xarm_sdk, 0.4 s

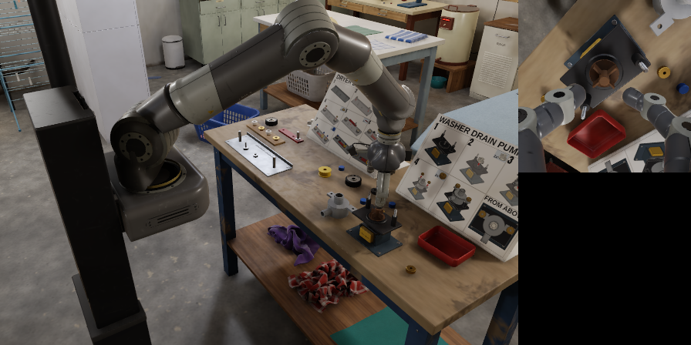R 657 -124 159, 0 0 -100, 69 72 0, 41, tips 0 -33 175, 30 122 160, 0 31 178, -30 122 160. Base. Camera -154 -856 866, 43 74 -51, 86 -51 -2
arm.set_servo_cartesian([657.3, -124.3, 159.3, 179.8, -0.2, 136.3])
arm.set_gripper_position(227)
arm.move_thumb(0.0, -33.3, 175.4)
arm.move_index(30.3, 121.8, 159.6)
arm.move_middle(0.0, 30.7, 177.7)
arm.move_ring(-30.3, 121.9, 159.5)
base.move(0.0, 0.0, 0.0)

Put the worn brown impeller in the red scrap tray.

arm.set_servo_cartesian([657.1, -124.1, 150.7, 179.9, -0.1, 135.7])
arm.set_gripper_position(187)
arm.move_thumb(0.0, -29.3, 175.4)
arm.move_index(30.3, 124.8, 156.6)
arm.move_middle(0.0, 26.7, 177.7)
arm.move_ring(-30.3, 124.9, 156.5)
